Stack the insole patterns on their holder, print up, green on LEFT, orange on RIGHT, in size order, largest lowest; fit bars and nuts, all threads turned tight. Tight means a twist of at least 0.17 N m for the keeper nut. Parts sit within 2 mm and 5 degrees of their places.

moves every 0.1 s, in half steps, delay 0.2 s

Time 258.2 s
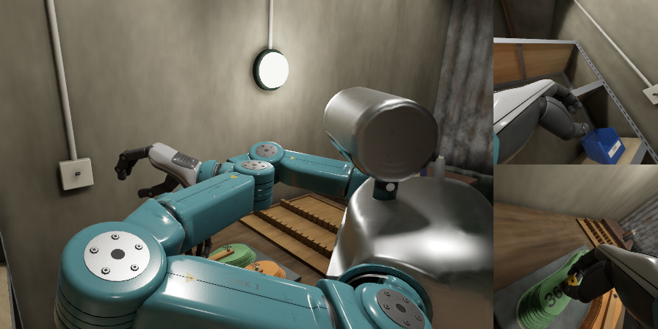C518 R467640455500600500563500578016t514530624i524561626m506561625e513574465 L451561394421555526558581504031t515476624i524430625m506430625e469558319

R499498499499506499500t500498500i500501500
Rt501498500i500502500m500501500
Rt501497500i500502500m500502500
Rt501496500i500506499m500505499
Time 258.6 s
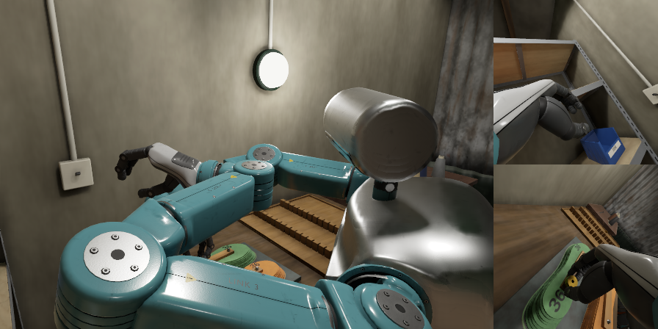C518 R467640455500600500570500571021t513527624i524563626m506563626e512575464 L451560394421555526558581504031t515476625i524430625m506430625e469558319

Rt501498500m500506499
Rt501500500i500503500m500504500
Rt501501500i500501500
hold
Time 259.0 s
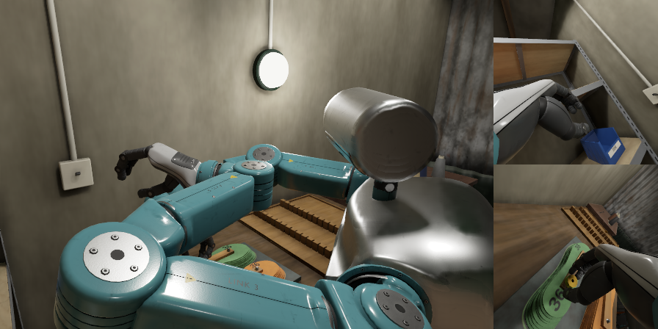C518 R467640455500600500570500571029t514525624i524569626m506569625e512575463 L451561394421555526558581504031t515476624i524430625m506430625e469558319

hold
R500502500500452500500
R500502500500406500500e521462540
R501500501500386500500
R501498501500386500500e536456559
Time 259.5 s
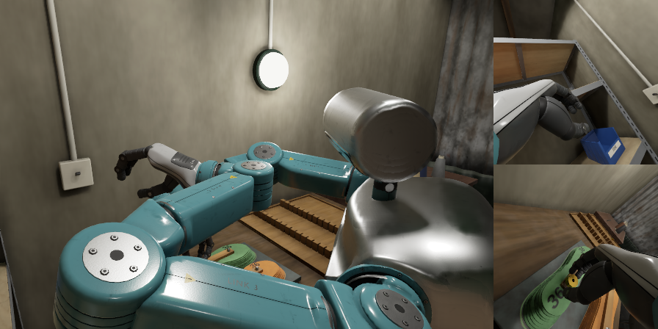C518 R467640455500600500542500591029t515525624i524569625m506569625e514571467 L451561394421555526558581504031t515476624i524430625m506430625e469558319

R500500500500386500500
R500500500500386500500e549466568
R501500499500386500500
R501500499499386499500e564482575
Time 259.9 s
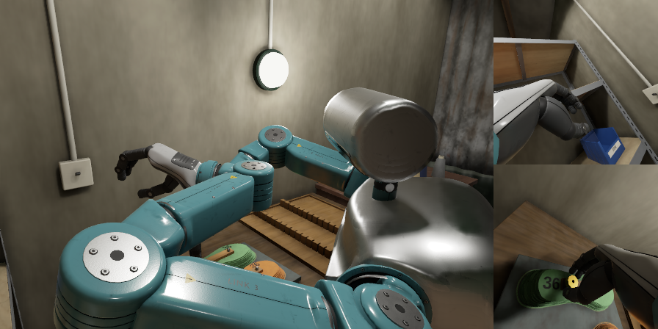C518 R467640455500600501460499592029t515525624i524569625m506569625e523563480 L451561394421555526558581504031t515476624i524430625m506430625e469559319

R500500500499386499500
R501500501497388500500e569500567
R501500501497398500500
R499500501499408501500e544492531
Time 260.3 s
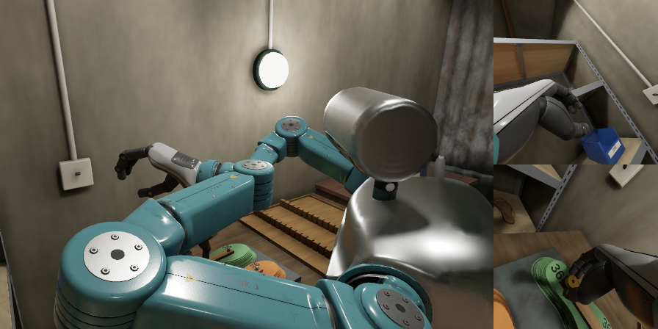C518 R467640454500600501405500531029t515525624i524569625m506569625e537561495 L451560394421555526558581504031t515476624i524430625m506430625e469558319

R499500501500418500500
R497500503499432499500
R496496502497442500500
R496498502499446501500e508544521 Le500498500
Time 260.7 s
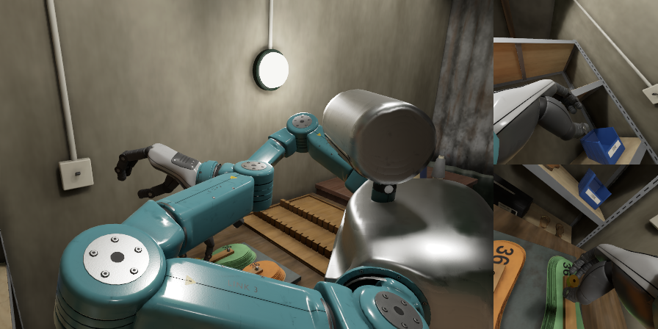C518 R467640454501600501404501470029t515525624i524569625m506569625e543560499 L451561394421555526558581504031t515476624i524430625m506430625e468559319

R497500500499444501500e509578529
R501502501500434500500e501598523
R501504501500426500500e492602509
R499500501500420500500e475588489
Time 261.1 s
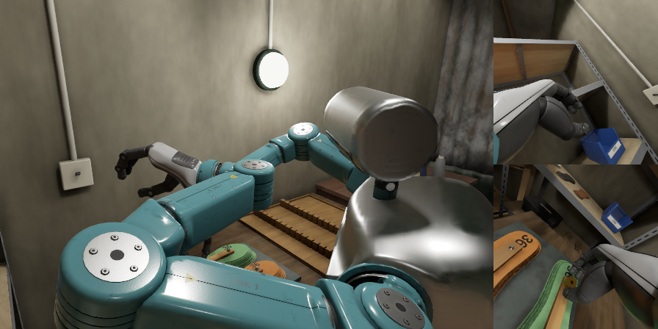C518 R467640454500600500425500433029t515525624i524569625m506569625e545573504 L451561394421555526558581504031t515476625i524430625m506430625e468559319

R500500500501404501500
R500500500501390501500t501504500i500497500m501497500
R499502499500384500500t501505500i500495500m501495500
R500500497500394500500t500505500i500495500m500495500
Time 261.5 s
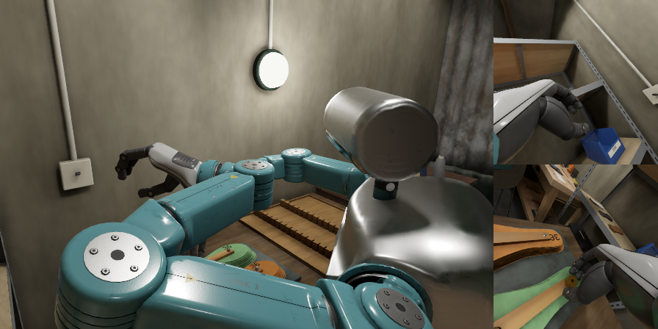C518 R467640455500600500484500401027t515526624i524568625m506568625e535587498 L451560394421555526558581504031t515476624i524430625m506430625e468559319

R500498497501430501500t500499500i500495500m500495500
R500498497503468500500t500499500i500495500m500495500
R500498500503494500500i500495500m500495500
R499500501503518500500i500494500m500495500e509490516
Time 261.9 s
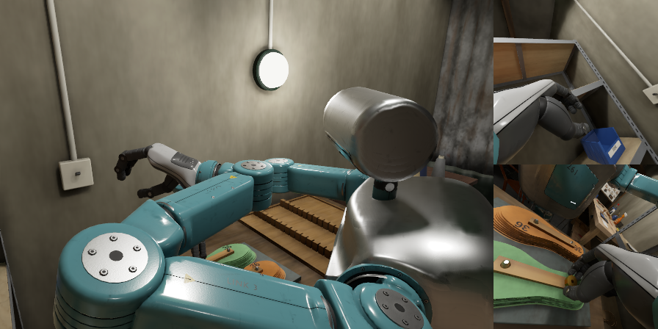C518 R467640454500600499537499407020t515527625i524562626m507562625e524589485 L451561394421555526558581504031t515476624i524430625m506430625e468559319

R497500503503558500500t500505499i499498499m500499499
R497500503503596500500t501512497i499496498m500497498
R499500504501614501500t502517496i498493497m499495497e583486581
R500500503499612501500t503516496i498491497m499493497
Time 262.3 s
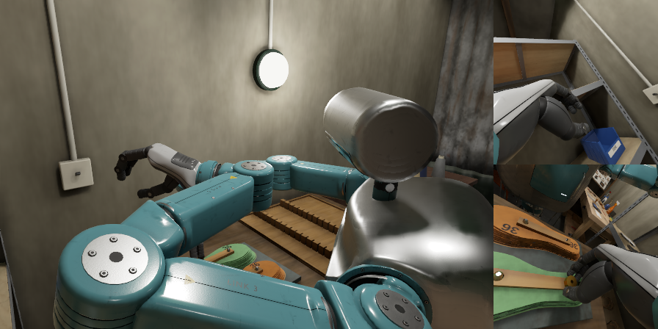C518 R467640454500600501500501400017t514528624i524561626m507560625e531588494 L451561394421555526558581504031t515476624i524430625m506430625e468559319

R500498500499600501500e561460546
R501498499499588501500i498490497
R501498499499580501500
R501498499499576501500
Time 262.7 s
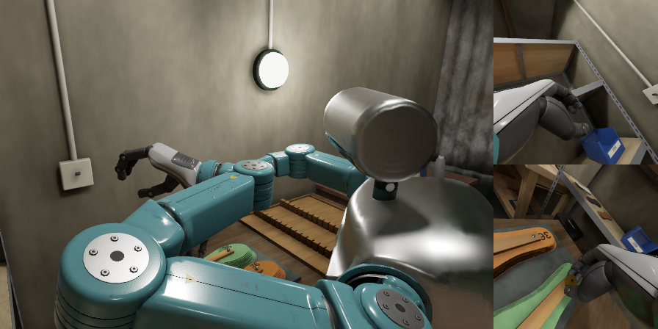C518 R467640455500600501432501426016t514529624i524561626m506560625e545581504 L451561394421555526558581504031t515476624i524430625m506430625e468559319

R501500499499574501500e510478504
R501500499500574500500
R501500499500582500500
R501498499500590500500
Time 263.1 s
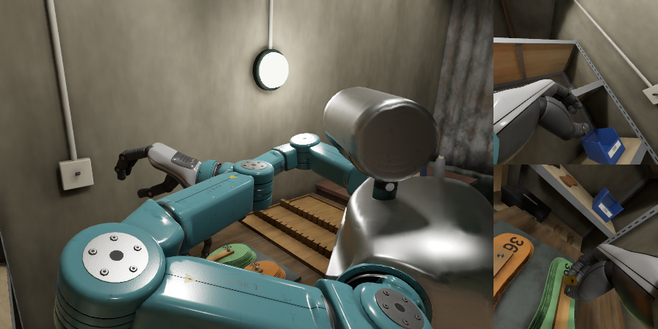C518 R467640455501600500404501472016t514530624i524561626m506560625e546576505 L451560394421555526558581504031t515476624i524430625m506430625e469558319

R501498499501600501500
R500500497501610501500
R500498497501614501500e424506435
R500498497501616501500
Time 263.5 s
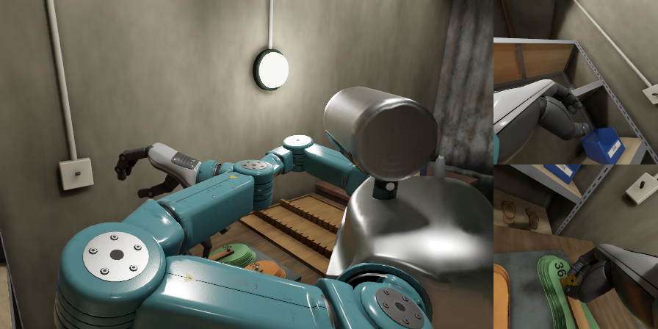C518 R467640455501600500410501543016t514529624i524561626m506560625e537577499 L451561394421555526558581504031t515476625i524430625m506430625e469559319

R500498497501616501500t505515495e429510424
R501500496501616501500e434486415
R498498496503614500500e441468407
R498498496503614500500e452482415
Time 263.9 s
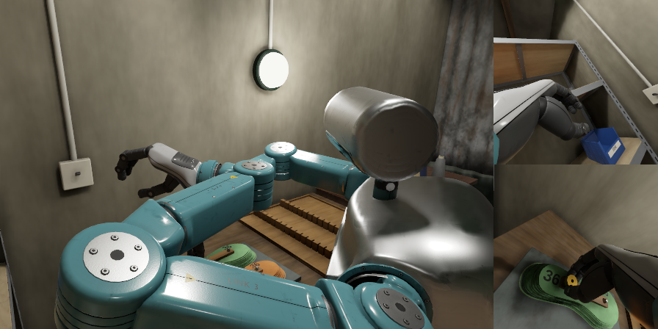C518 R467640455500600499472501596015t514530624i524561626m506560625e523577484 L451561395421555526558581504031t515476624i524430625m506430625e468559319

R497498497501616501500e461490420
R499498499500616500500t504513496e466494424
R497496497501588501500t502507499i499495499m500497499e478498443
R497498497501546501500t499500500i500501500m500501500
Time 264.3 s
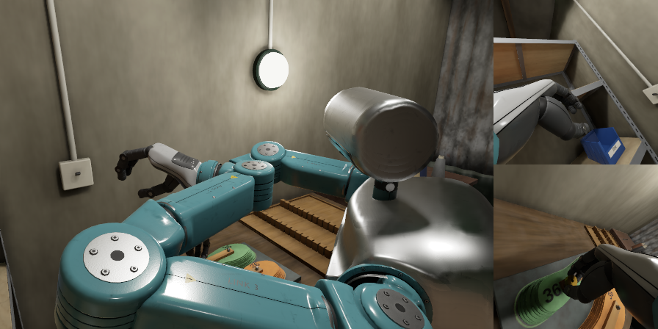C518 R467640455500600499553500585016t515529624i524561626m506559625e514574467 L451561394421555526558581504031t515476624i524430625m506430625e468559319

R497498500501518501500t500499500m500501500
R497498500t500498500i500501500m500501500
Rt501498500i500502500m500502500
Rt500497500i500503500m500503500
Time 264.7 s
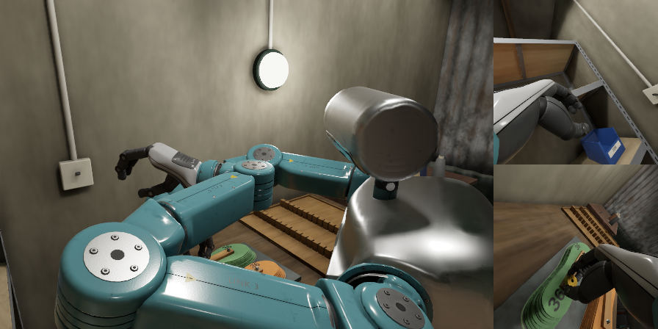C518 R467640455500600500570500571020t514528624i524563626m506562626e513575463 L451561394421555526558581504031t515476624i524430625m506430625e469559319

Rt500497500i499506499m500506499
Rt500499500i499504499
Rt501500500m500503500
hold
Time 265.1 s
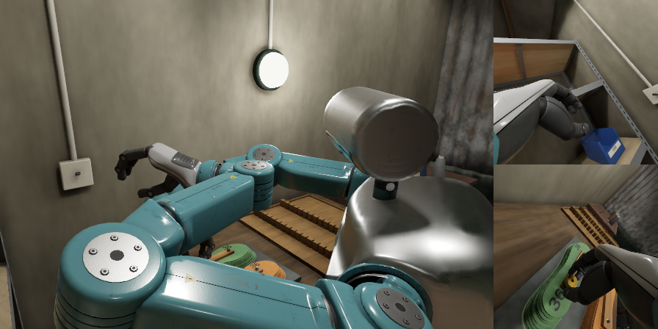C518 R467640455500600500570500571028t514525624i524568625m506567625e512575463 L451561394421555526558581504031t515476625i524430625m506430625e469559319

hold
R499500501500452500500
R499502501500406500500e519460538
R501500501500386500500
R500500500500386500500
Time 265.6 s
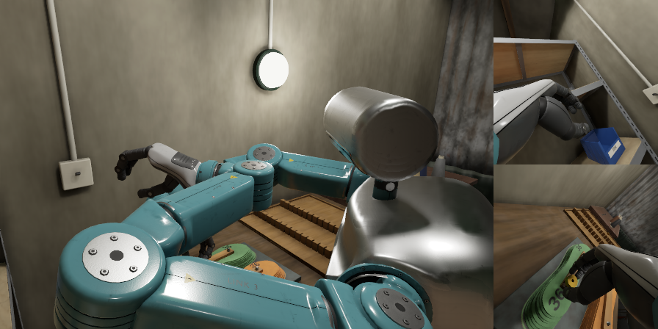C518 R467640455500600500552500586028t515525624i523569625m506568625e514571467 L451561394421555526558581504031t515476624i524430625m506430625e468559319

R500500500500386500500e540460560
R500500500499386499500
R500498500499386499500
R500500500500386500500e564486575
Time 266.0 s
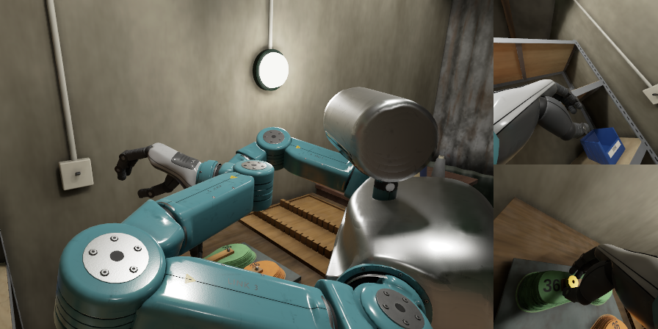C518 R467640455500600501470499595028t515525624i523569625m506568625e523563480 L451561394421555526558581504031t515476624i524430625m506430625e468559319

R503500500499384501500
R503500500499386499500e571500568
R499500501499398499500
R499502501497410500500e543490530
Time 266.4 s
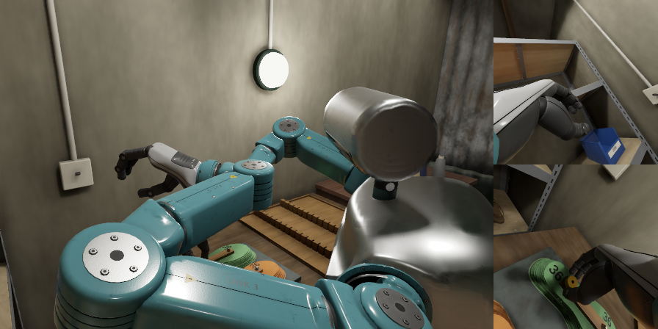C518 R467640455500600501408500540028t515525624i523569625m506568625e537562495 L451560394421555526558581504031t515476624i524430625m506430625e468559319

R499500501497420500500
R499498501499432501500
R496500502499442501500
R496500502500446500500e511544521
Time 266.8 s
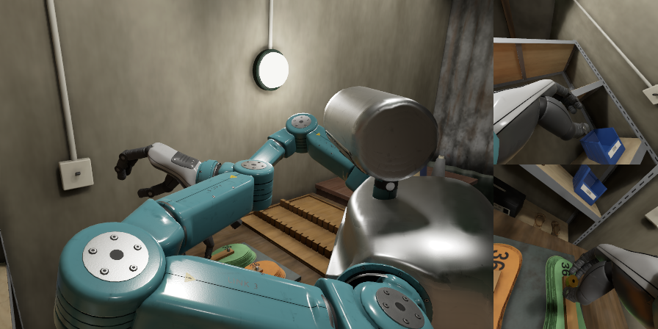C518 R467640454500600500403500476028t515525624i523569625m506568625e543560499 L451560394421555526558581504031t515476624i524430625m506430625e469558319

R497498500500442500500e509580529
R500500503500434500500e503600524
R500500503500426500500e495598509
R501502501500420500500e475588489
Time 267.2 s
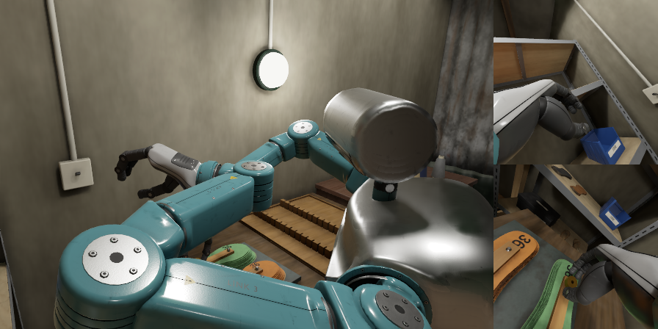C518 R467640455500600500421500438028t515525624i523569625m506568625e545573504 L451561394421555526558581504031t515476624i524430625m506430625e468559319

R500502500500406500500
R499502499500392500500t500503500i500497500m500497500
R499500499500384500500t500505500i500496500m500495500
R500500497501392501500i500496500
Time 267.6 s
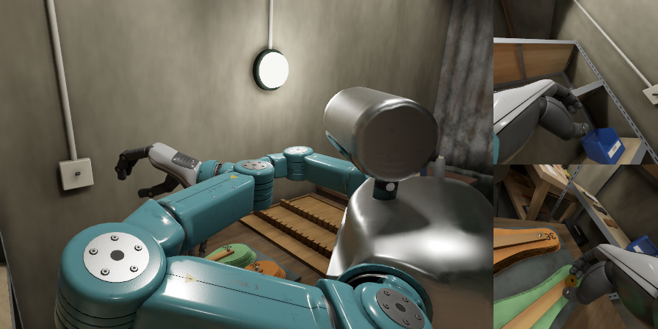C518 R467640455500600500473500404028t515525624i523568625m506568625e535588498 L451561394421555526558581504031t515476624i524430625m506430625e468559319

R500498497501428501500t500504500i500495500m500495500
R499498499503468500500t500499500i500495500m500495500
R499498501503494500500i500495500m500495500e494488492
R499500501503518500500t500505499i500499499m500499499
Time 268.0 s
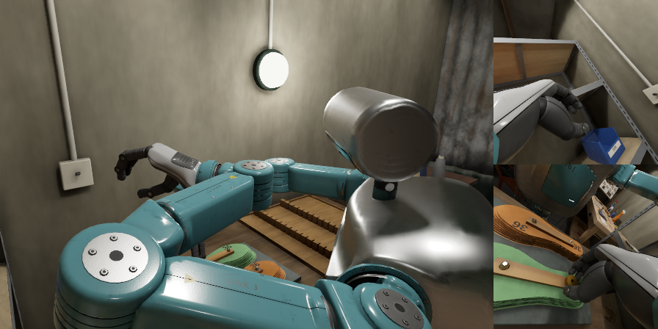C518 R467640455500600499536499407019t515528625i524563625m506562625e523589485 L451561394421555526558581504031t515476624i524430625m506430625e468559319

R497500503503560500500t500512497i499497498m500498498
R497500503503596500500t501517495i499494498m500495497
R501500501501612501500t502516496i499492498e584486583
R500498500499612501500m500494498
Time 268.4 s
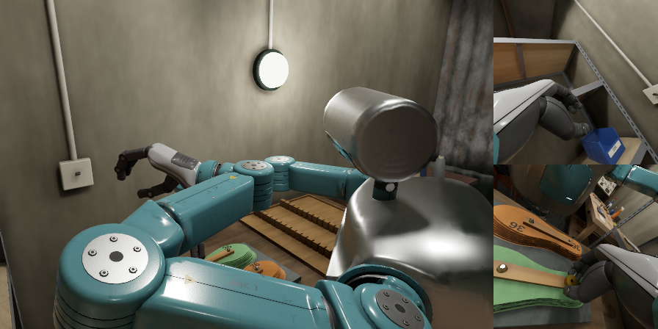C518 R466640455500600501509500400016t514530624i524563625m506561625e531588494 L451561394421555526558581504031t515476624i524430625m506430625e468559319

R501498499499600501500t504514496i498491497e562460547
R501498499499588501500
R501498499499580501500
R501498499499574501500
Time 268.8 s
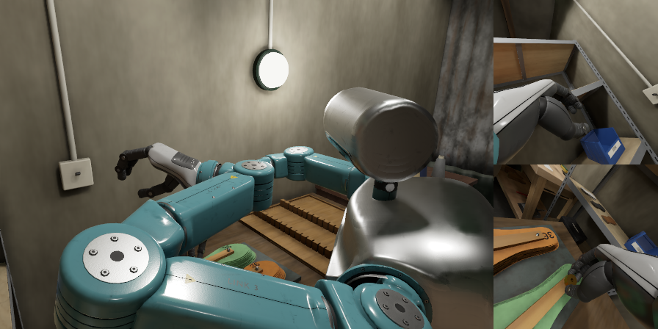C518 R467640455500600501438501422015t514531624i524562625m506560625e545581504 L451561394421555526558581504031t515476624i524430625m506430625e468559319

R500500497499572501500
R500500497500574500500e497494497
R500500497500580500500
R500500497501588501500
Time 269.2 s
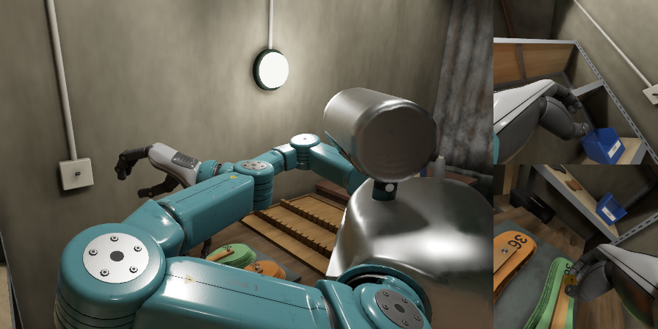C518 R467640455500600500406500466015t514531624i524562625m506560625e546576505 L451560394421555526558581504031t515476625i524430625m506430625e468559319

R498498496501596501500
R498498496501606501500t505515496e436502454
R497498497501612501500e425500439
R497498497501616501500
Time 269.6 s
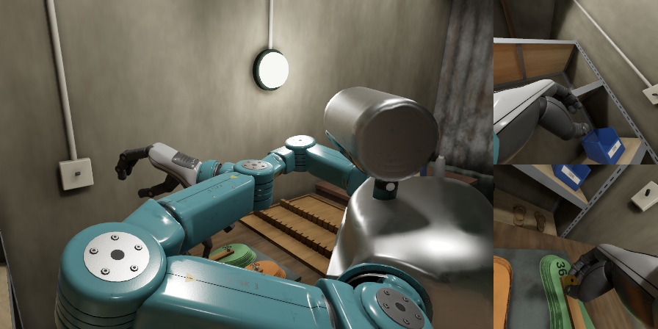C518 R467640455501600500405501531015t514531624i523562625m506560625e538577499 L451561395421555526558581504031t515476625i524430625m506430625e468559319

R497498497501616501500e427510422
R497500497501616499500e434488415
R497500497501616499500t506516495e439466406
R496498499503616500500e449480412
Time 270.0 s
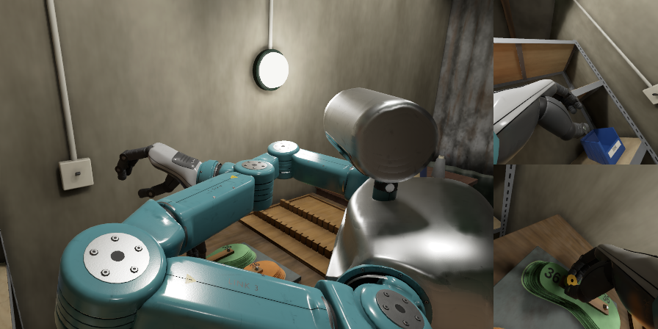C518 R467640455500600499460501592015t514530624i523562625m506560625e523577484 L451560394421555526558581504031t515476624i524430625m506430625e468559319

R496498499503614500500e458492418
R496498499503614500500e467492420
R494498500503592500500t503508498i499496499m500497499
R496498502501552501500t499500500i500499500m500499500e488502468
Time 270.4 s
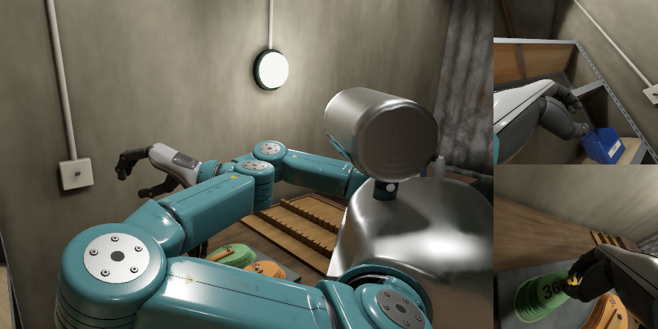C518 R467640455500600499542501591015t514531624i523562625m506560625e514574467 L451560394421555526558581504031t515476624i524430625m506430625e469559319

R496498502500520500500t500499500i500501500m500501500
Rt500498500
Rt501498500i500502500m500502500
Rt501497500i500502500m500502499
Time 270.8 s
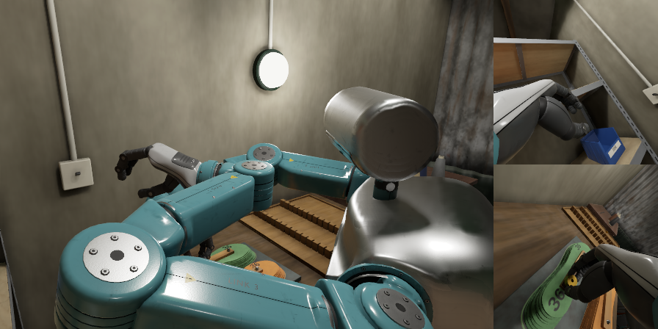C518 R467640455500600500570500571019t513529624i524564625m506562626e512575463 L451561394421555526558581504031t515476624i524430625m506430625e468559319

Rt501497500i500504500m500503499
R500500500501492501500i500502500m500503499
R500500500501452501500
R500500503500410500500m500502500
